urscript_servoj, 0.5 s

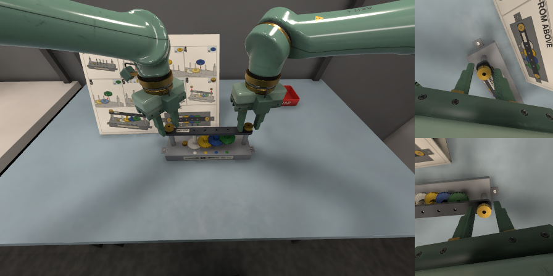R joints 131 38 -112 108 -101 94 -145, 508 -167 109, 0 0 -100, 2 -100 0, 37. L joints 135 14 -119 92 144 -83 130, 534 52 109, 0 0 -100, 66 -75 0, 36. Torso joints 185. Base. Head -8 49. Camera 215 -11 414, 65 -9 -75, -14 -99 0
servoj([2.2910, 0.6614, -1.9521, 1.8848, -1.7620, 1.6456, -2.5250]) # right
rq_move(170) # right
servoj([2.3639, 0.2387, -2.0851, 1.5990, 2.5117, -1.4537, 2.2753]) # left
rq_move(170) # left
set_torso([0.185])
set_base([0.000, 0.000, 0.0000])
set_head([-0.1389, 0.8538])

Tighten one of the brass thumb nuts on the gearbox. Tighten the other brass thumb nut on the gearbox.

servoj([2.2902, 0.6614, -1.9518, 1.8855, -1.7618, 1.6448, -2.5303]) # right
rq_move(247) # right
servoj([2.3626, 0.2376, -2.0849, 1.5961, 2.5163, -1.4574, 2.2720]) # left
rq_move(251) # left
set_base([0.000, 0.000, -0.0003])
